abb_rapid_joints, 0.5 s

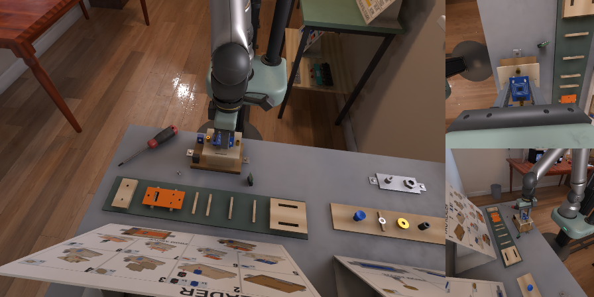R joints 29 16 36 116 -12 51 -76, 467 20 856, 1 0 -100, 100 0 1, 39. Torso joints 368. Camera 874 52 1359, -59 -6 -80, -14 99 3
MoveAbsJ [28.6,15.9,35.7,116.4,-11.8,50.6,-76.3], vmax, fine, tool0;
g_MoveTo 38.8;
Set_torso [368.0];

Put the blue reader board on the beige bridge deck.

MoveAbsJ [28.0,17.0,35.3,116.9,-12.7,49.3,-75.5], vmax, fine, tool0;
g_MoveTo 0.5;
